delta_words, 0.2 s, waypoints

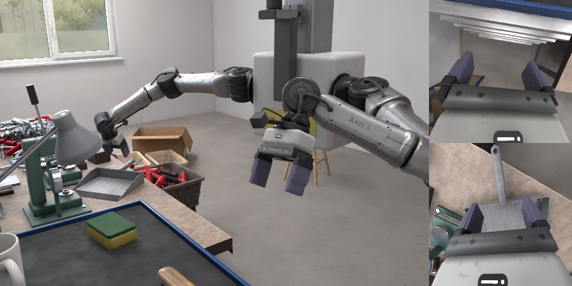R -444 530 1717, 15 89 44, 94 1 -34, 75. L 110 294 724, -32 87 -38, -55 16 82, 94. Base. Camera 660, -1 28 96, 100 3 0

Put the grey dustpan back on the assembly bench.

R left 3 up 20 near 8 tipaway 0 open 19 L right 0 B500500500
